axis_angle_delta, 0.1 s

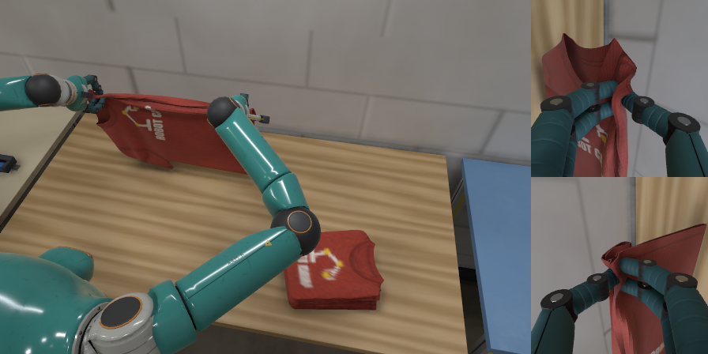R 673 -228 298, 76 5 -65, -65 -3 -76, 0, tips 0 -7 143, 12 7 144, -12 7 144. L 647 187 298, 75 5 -65, 65 4 76, 1, tips 0 10 144, 12 -8 145, -12 -8 145. Base. Camera -154 -503 1049, 63 17 -76, 25 -97 -1

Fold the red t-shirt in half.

right position: -2.1 -0.1 -1.7; rotation: 0.17 0.98 0.09 0.8; thumb: 0.0 2.1 -1.3; index: 0.0 -1.7 -0.8; middle: 0.0 -1.6 -0.9
left position: -2.1 -0.1 -1.7; rotation: -0.25 0.97 -0.01 0.8; gripper: 0.0; thumb: 0.0 -2.4 -1.4; index: 0.0 1.8 -0.9; middle: 0.0 1.6 -0.9
